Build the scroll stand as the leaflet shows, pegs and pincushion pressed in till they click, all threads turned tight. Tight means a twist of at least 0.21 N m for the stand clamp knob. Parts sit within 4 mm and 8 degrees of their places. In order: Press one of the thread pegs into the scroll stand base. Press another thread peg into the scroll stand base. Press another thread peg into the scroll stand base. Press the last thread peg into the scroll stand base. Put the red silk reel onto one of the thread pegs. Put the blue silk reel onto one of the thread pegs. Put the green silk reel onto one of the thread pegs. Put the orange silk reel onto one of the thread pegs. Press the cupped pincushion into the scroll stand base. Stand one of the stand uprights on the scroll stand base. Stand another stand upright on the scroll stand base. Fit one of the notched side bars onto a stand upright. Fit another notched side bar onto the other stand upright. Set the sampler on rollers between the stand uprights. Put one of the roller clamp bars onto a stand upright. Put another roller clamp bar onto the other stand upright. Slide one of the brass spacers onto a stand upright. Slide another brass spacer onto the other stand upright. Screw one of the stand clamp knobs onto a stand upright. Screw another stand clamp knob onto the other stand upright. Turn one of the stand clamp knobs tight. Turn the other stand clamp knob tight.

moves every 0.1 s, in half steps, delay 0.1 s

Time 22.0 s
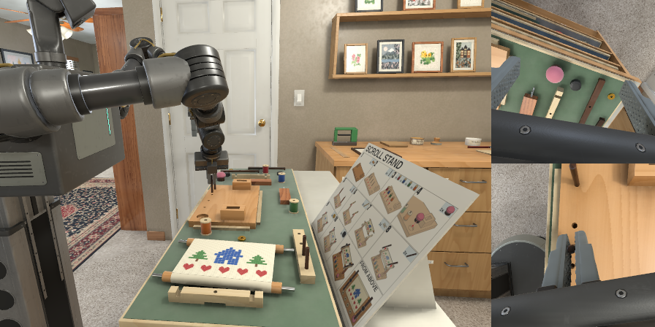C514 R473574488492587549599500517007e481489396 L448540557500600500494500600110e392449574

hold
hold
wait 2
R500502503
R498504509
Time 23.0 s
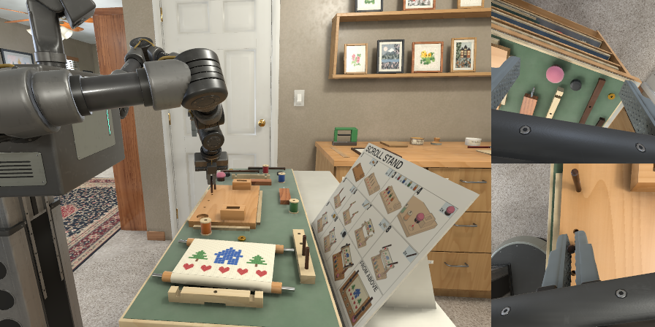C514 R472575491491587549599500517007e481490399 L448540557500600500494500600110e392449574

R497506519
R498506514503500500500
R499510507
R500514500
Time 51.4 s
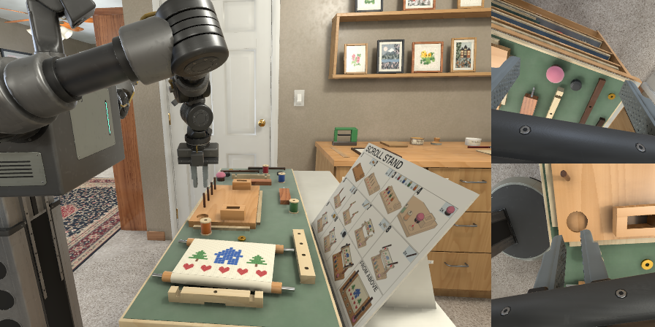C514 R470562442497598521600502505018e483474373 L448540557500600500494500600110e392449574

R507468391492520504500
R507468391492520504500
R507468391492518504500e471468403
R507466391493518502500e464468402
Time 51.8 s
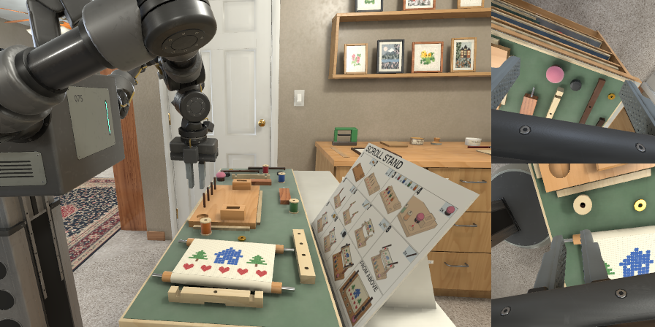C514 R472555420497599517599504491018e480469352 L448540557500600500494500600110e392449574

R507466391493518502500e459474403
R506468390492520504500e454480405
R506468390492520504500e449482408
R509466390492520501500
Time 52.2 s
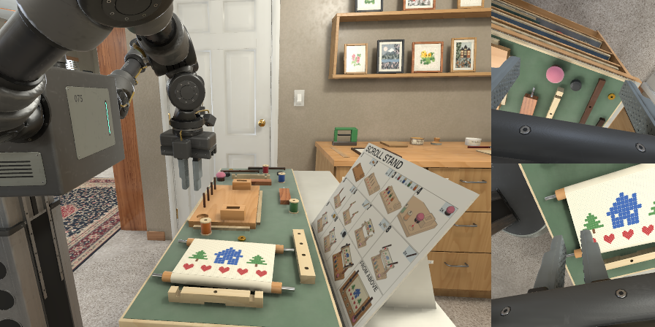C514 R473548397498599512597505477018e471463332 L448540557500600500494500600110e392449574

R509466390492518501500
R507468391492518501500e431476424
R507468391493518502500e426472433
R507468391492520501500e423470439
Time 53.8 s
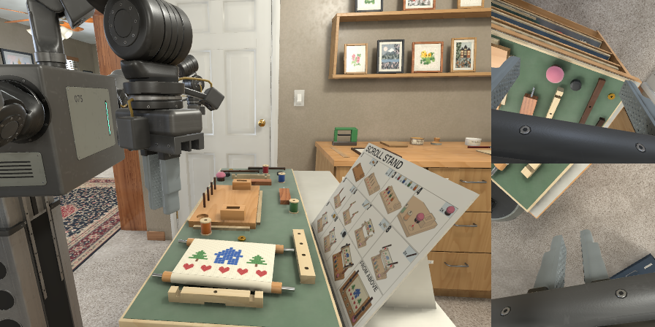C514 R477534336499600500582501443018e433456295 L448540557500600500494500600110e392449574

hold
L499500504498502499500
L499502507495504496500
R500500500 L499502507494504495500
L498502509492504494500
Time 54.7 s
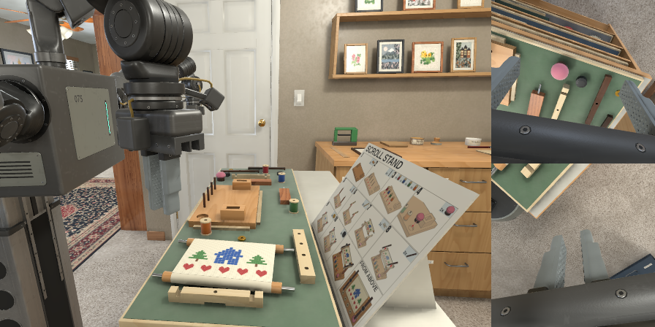C514 R477535336499600500582501443018e433456295 L448540559506599492501508600110e385456578

L506512505486516486500
L512516502484518484500e473558527
L514518499484522482500e478568526
L521520494484526482500e483574527
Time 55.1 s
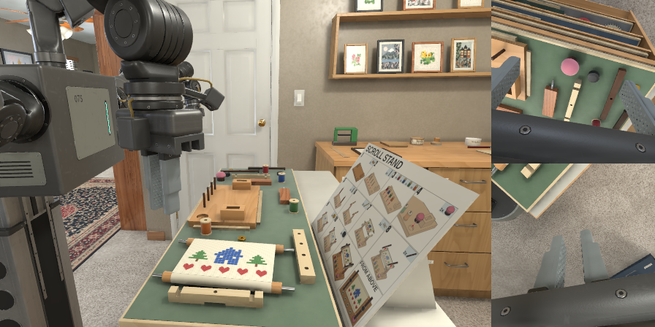C514 R477534336499600500582501443018e433456295 L450543561514597480513518597110e378466583

L526522488484528479500e491578524
L531522482484530476500e502580520
L537520474485536474500e510580519
L545518465486538473500e527580515
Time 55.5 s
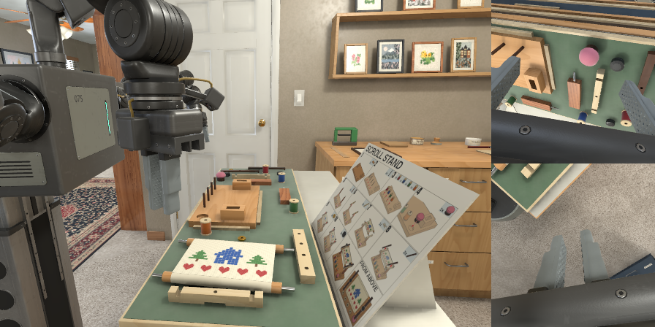C514 R477534336499600500582501443018e433456295 L455547558523591465536526590110e376482588

L553516458487542471500e538578514
L559510451490544468500e551574511
L563506443491548467500
L565498437493550465500e570556501
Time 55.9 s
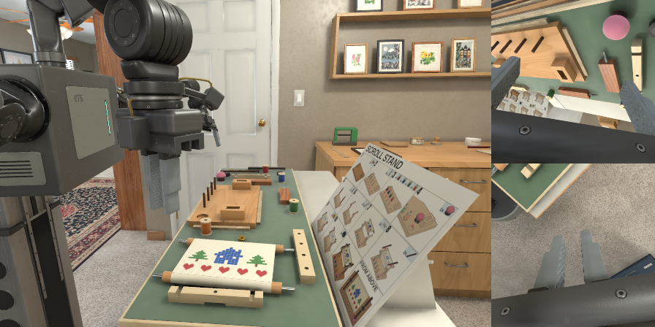C514 R477534336499600500582500443018e433456295 L465551550528581449566523572110e384498591

L564496433497550466500e576544496
L563492430501552464500e583530491
L558490434507552467500e582510485
L548494439509550471500e579496483
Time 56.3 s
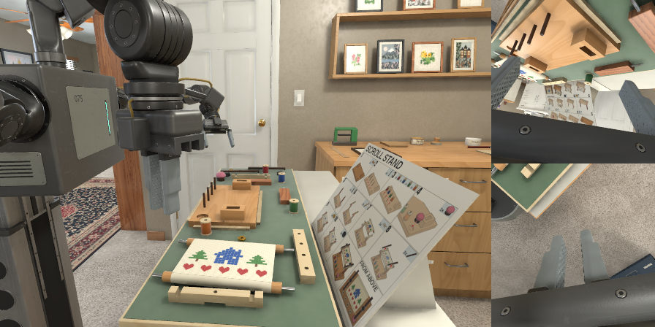C514 R477535336499600500582500443018e433456295 L480550534524572435593502537110e404508589

L536502447513548475500e575488482
L526510456518548478500e570480478
L516514472523544482500e561468480
L511514483526542485500e555460481
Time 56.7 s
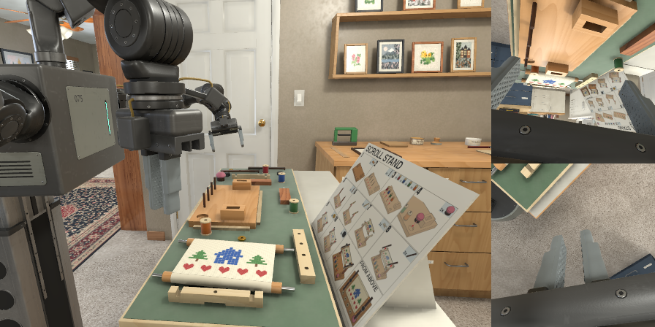C514 R477534336499600500582500443018e433456295 L487550525516575435599485506110e416506586

L507514495528540485500e545450480
Re498500499 L505512507530540489500e542444478
L504506517529538490500e536442478
L502500525529534490500e530446476
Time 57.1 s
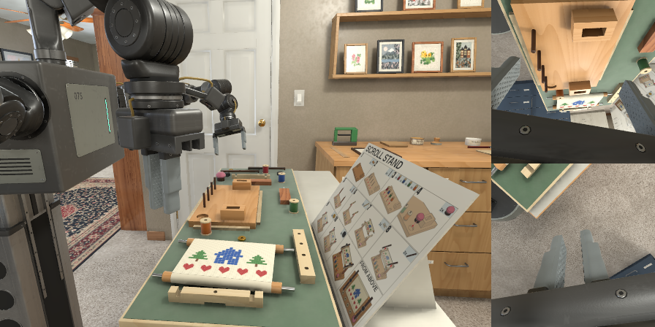C514 R477534336499600500582500443018e434455295 L489553523506585448593476473110e426496582

L502494533530532492500e519436480
L501492540529528493500e516436477
L501486545528526495500e511436478
L499482548527524496500e507444480
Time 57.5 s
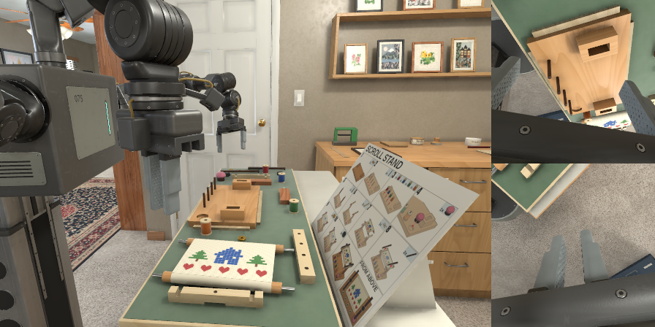C514 R477535336499600500582500443018e433456295 L489553530502594465582479447110e431483577

L497480550527522496500e503448481
L497478550525518498500e500450482
L496478549523514498500e497450482
L494478545520512498500e494458485
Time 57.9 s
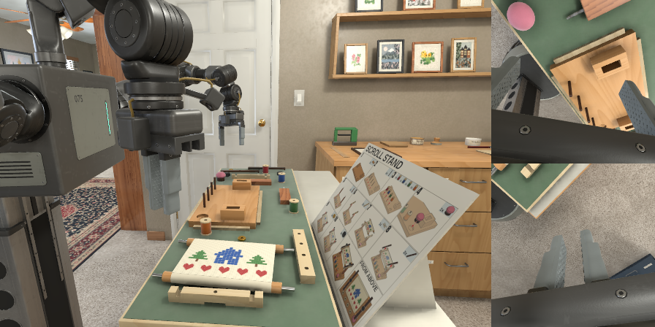C514 R477534336499600500582500443018e433456295 L489549540500599483572488432110e432472573

L495478540517512498500e495466488
L495478535513510500500e495470488
L494482529512506502500e495474491
L495486522510504501500e496480492
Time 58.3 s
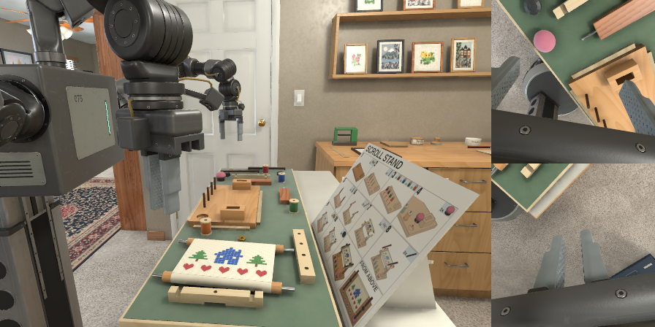C514 R477535336499600500582500443018e433456295 L488544549500600495566496425110e430465570

L497490516e497486495
L498494509503502500500
hold
hold
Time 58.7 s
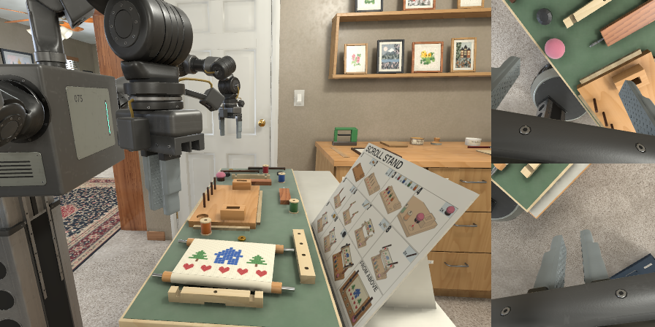C514 R477535336499600500582501443018e433456295 L487542552500600499565500424110e429462569

L510510506501500498460
L523520516503500497460
L542538530505500494460
L561552543508500491460
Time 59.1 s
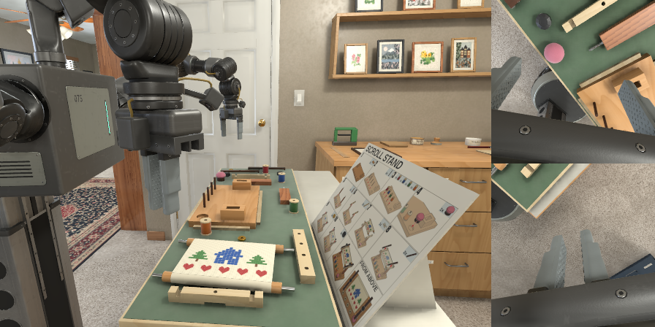C514 R477534336499600500582500443018e433456295 L489544554501600500564500423100e431463569

L573562550511500491460
L579564553509500489471e550554490
L579566553510500488500e546568494
L579568555510500488500e547572490
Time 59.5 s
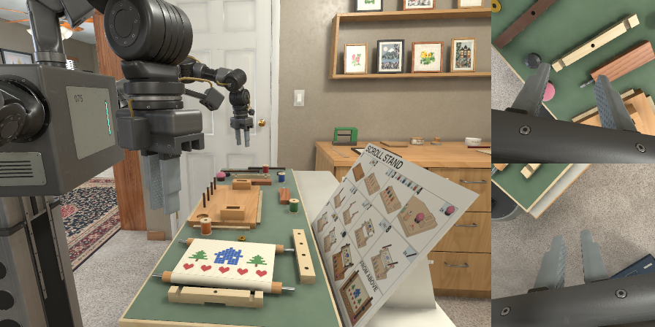C514 R477535336499600500582500443018e433456295 L503555563507600506564500423043e440470567

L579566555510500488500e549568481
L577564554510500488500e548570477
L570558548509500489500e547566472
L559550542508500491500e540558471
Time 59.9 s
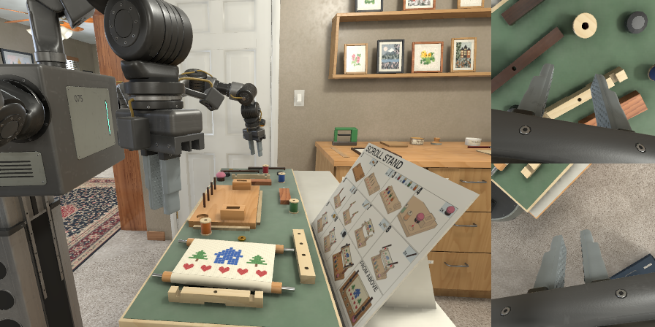C514 R477534336499600500582500443018e433456295 L519569574514598513564500423042e450485563

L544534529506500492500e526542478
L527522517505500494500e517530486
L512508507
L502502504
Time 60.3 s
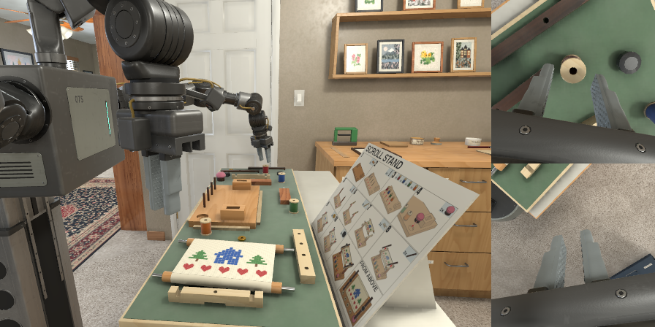C514 R477535336499600500582500443018e433456295 L529577581519597517564501423042e457494557

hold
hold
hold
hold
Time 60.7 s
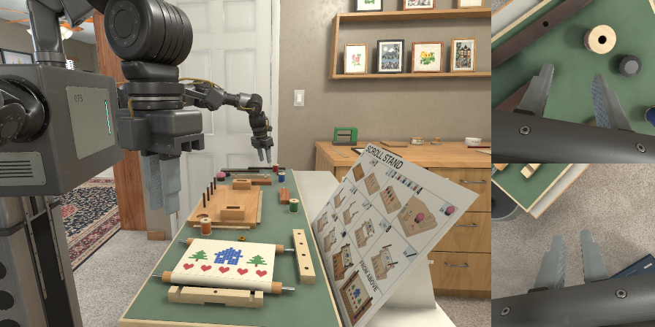C514 R477535336499600500582500443018e433456295 L529578581520597517564501423042e457495557

hold
L509498502500502497500
L520498504502506494500
L538496508506514487500
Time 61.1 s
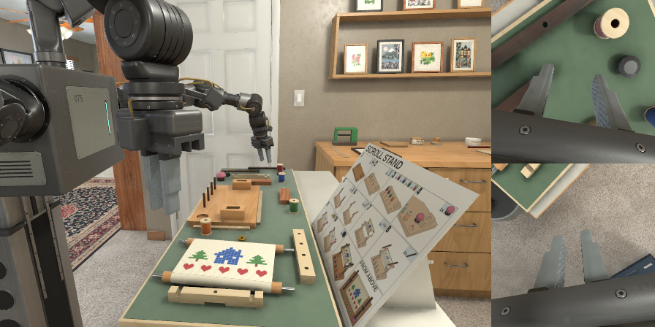C514 R477535336499600500582500443018e433456295 L530578581520596517564500423042e457495557

L551494511510520482500
L557492513511522481500
L559492513511522481500
L557502513513520482500
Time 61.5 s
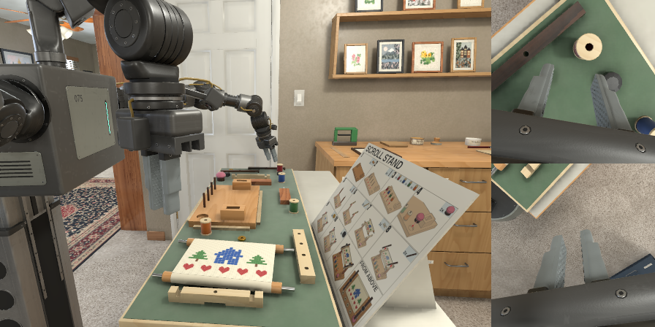C514 R477535336499600500582500443018e433456295 L539577583533593519554498416042e458496557

L549510510511518483500
L529510506507512488500
hold
L500498500501500498500
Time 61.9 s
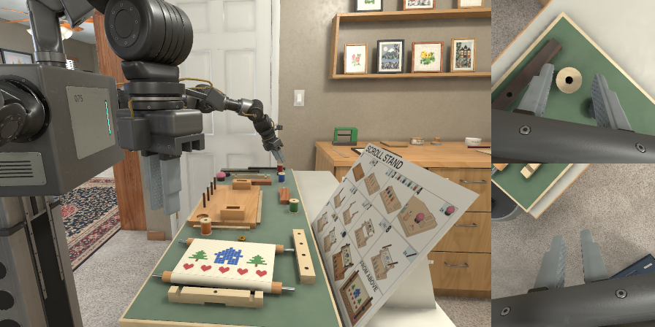C514 R477535336499600500582501443018e433456295 L549578585545587521543500410042e459500555

hold
hold
hold
hold
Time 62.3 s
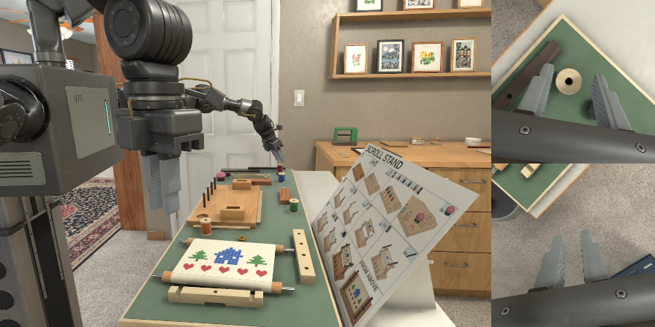C514 R477535336499600500582500443018e433456295 L549578585545587521543500410042e459500555

L499500502
hold
L500500500
hold
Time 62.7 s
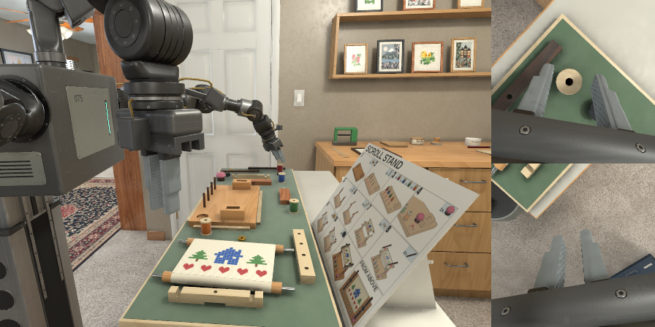C514 R477535336499600500582500443018e433456295 L549578585545587521543500410042e459500556

L500504500
L500510500
L500520500
L500532500
L499542502
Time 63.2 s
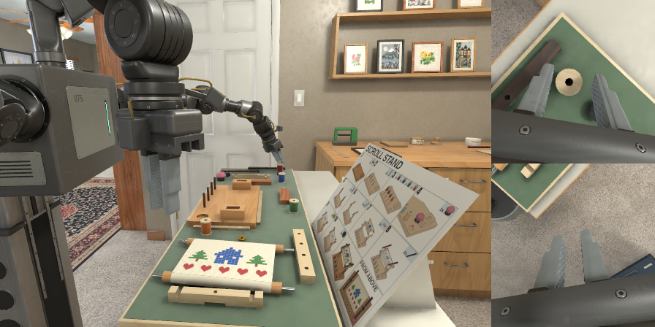C514 R477535336499600500582500443018e433456295 L549580585545587521543500410042e460502555

L499544502
L500538500
L500526500
L498514499
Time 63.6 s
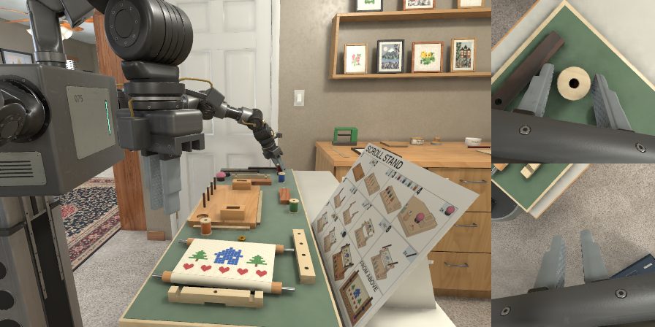C514 R477535336499600500582500443018e433456295 L549588586545587521543500410042e461508554

hold
L500500500
hold
L500500500500502500460
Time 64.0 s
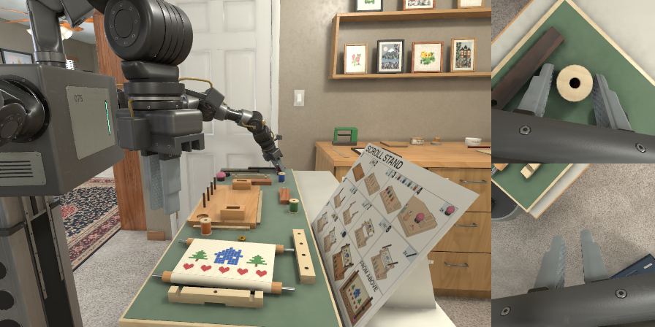C514 R477535336499600500582500443018e433456295 L549590586545587521543500410042e461509553

L500500500499502502460
L500500500500500500460
hold
hold
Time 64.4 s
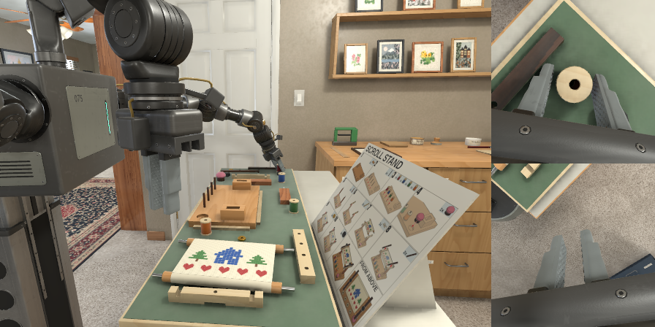C514 R477535336499600500582500443018e433456295 L549590585545587521542500409042e461509553

hold
hold
L500500500500500500490
L500500500500500500490
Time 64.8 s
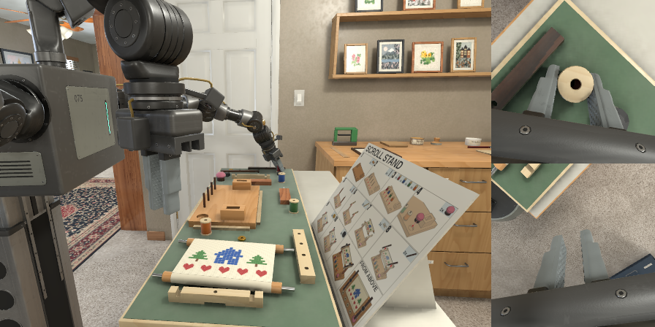C514 R477535336499600500582500443018e433456295 L549590586545587521542500409031e461509553

L498500499500500500490
hold
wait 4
L495474496499498502500
L487448487499494502500
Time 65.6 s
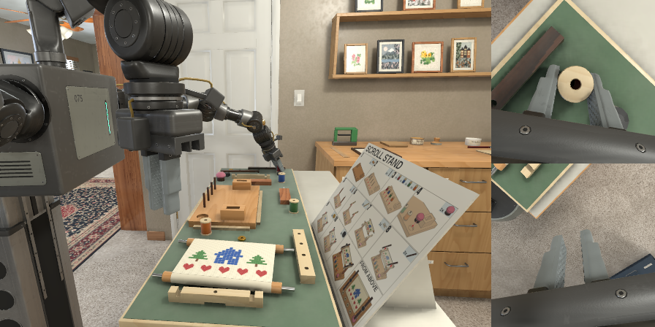C514 R477535336499600500582500443018e433456295 L549590585545587521542500409031e461509553

L467436465497486503500
L445446441496480505500
L431458424496474505500e466448534
L426474417496472505500e475456521
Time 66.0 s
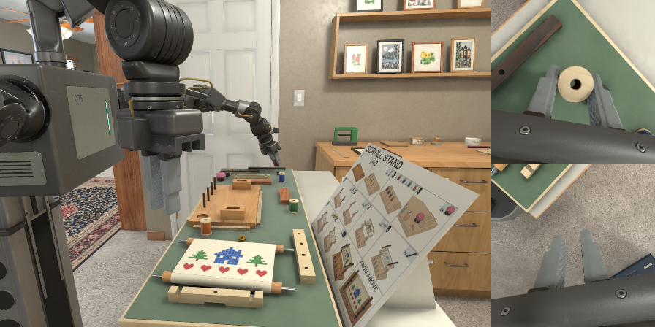C514 R477535336499600500582501443018e433456295 L543579579542588523550499414031e455498560

L424484416496470505500e487470510
L423488415498470506500
L423486415498468506500
L424486413497468503500e516470477
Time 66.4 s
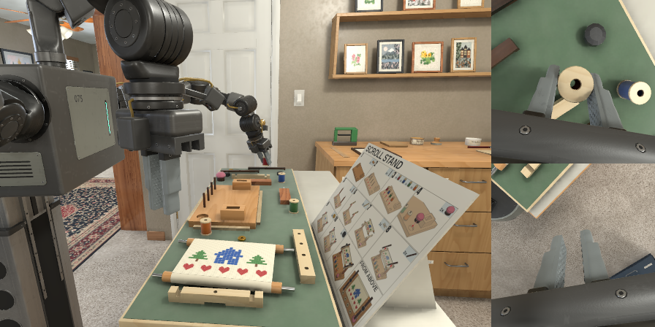C514 R477534336499600500582501443018e433456295 L527575561535589530567499426031e451491564

L424486413499468504500e528454461
L423486415500468503500e535436443
L423486415500468503500e538428430
L423486415500468503500e538432420
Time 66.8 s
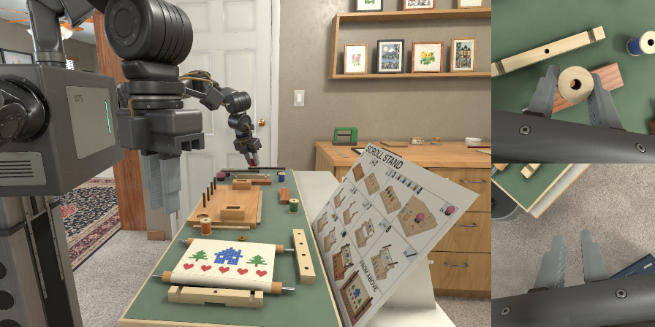C514 R477534336499600500582500443018e433456295 L511572544526590536582499442031e455483557

L421486413502468504500e539438413
L421486413503468503500e538442401
L423484415504468501500e535448396
L421484413504468501500e530452387
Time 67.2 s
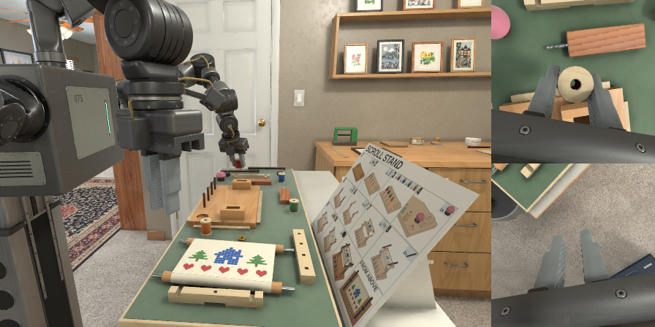C514 R477534336499600500582500443018e433456295 L495569526518589541592500461031e463470539

L421486413504468501500e524456384
L423488418506468499500e520472392
L434502429506474499500e520496410
L451518449503480500500e520514436
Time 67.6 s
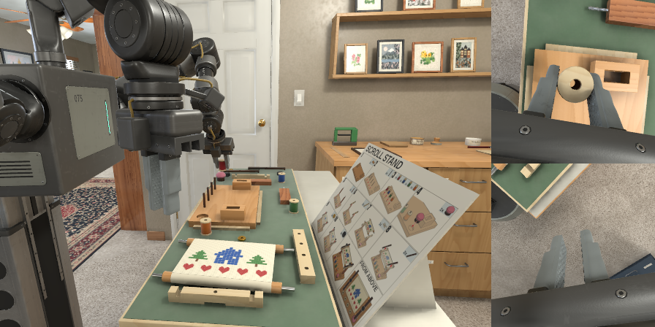C514 R477535336499600500582500443018e433456295 L479566509509588547598499482031e468461517

L473518473
L491508489
hold
hold
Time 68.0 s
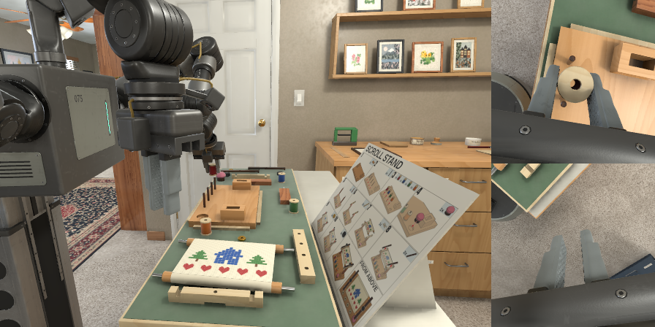C514 R477535336499600500582501443018e433456295 L473568502505587549600500491031e470463508

hold
hold
hold
hold
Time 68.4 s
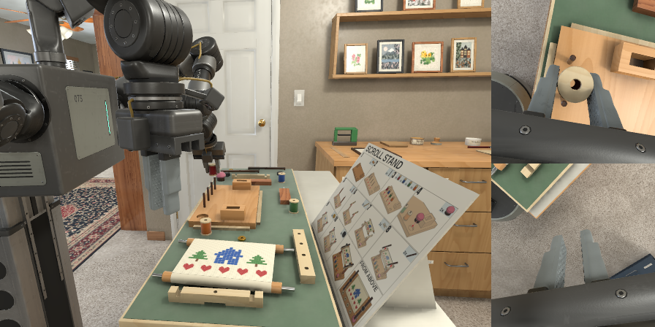C514 R477535336499600500582501443018e433456295 L473568502505587549600500491031e470463508

L501502506
L499504510502498501500
L500506518
L501506524503500500500
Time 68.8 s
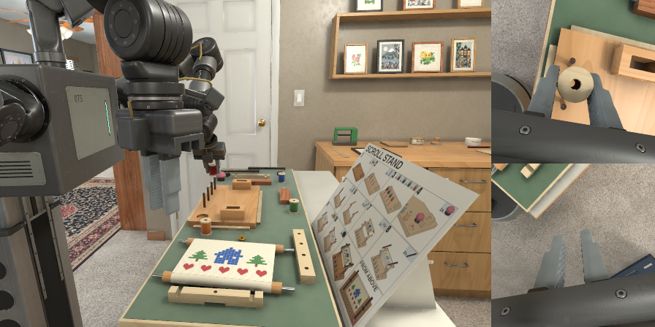C514 R477535336499600500582500443018e433456295 L473569504504587550600500492031e470464509

L501506527
L499506526
L499506520
L498506514503500500500
